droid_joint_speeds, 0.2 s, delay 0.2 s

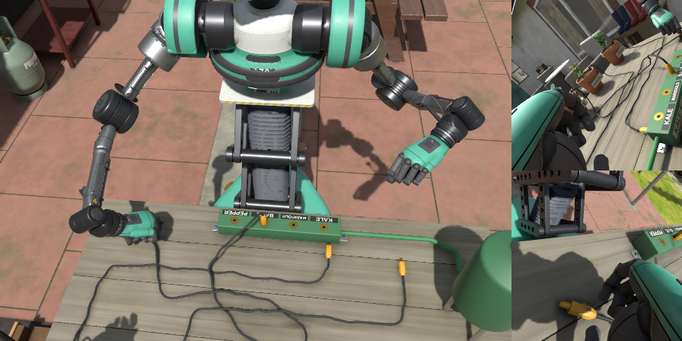R joints 49 39 -37 66 -96 105 68, 507 -290 21, -1 -2 -100, -59 81 -1, 18, tips 16 23 106, 17 70 107, 6 43 74, -10 40 66, -22 39 59. L joints -11 30 45 123 94 -87 -49, 401 347 196, 28 -30 -91, -61 68 -41, 18, tips 17 -24 106, 17 -70 108, 6 -43 74, -10 -40 66, -21 -39 60. Torso joints 280. Base. Camera 1066 112 1035, -62 -10 -78, -11 99 -4

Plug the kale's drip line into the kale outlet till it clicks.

[0.07, -0.03, -0.12, -0.04, -0.07, 0.10, -0.24, 0.82, -0.005, -0.021, 0.005, -0.005, 0.026, 0.011, 0.005, 0.000, 0.006, 0.000, 0.000, 0.013, 0.000, -0.003, 0.007, 0.00, 0.00, 0.00, 0.00, 0.00, 0.00, 0.00, 0.81, 0.000, 0.000, 0.000, 0.000, 0.000, 0.000, 0.000, 0.000, 0.000, 0.000, 0.000, 0.000, 0.000, 0.000, 0.000, 0.000, 0.000, 0.000, 0.00]
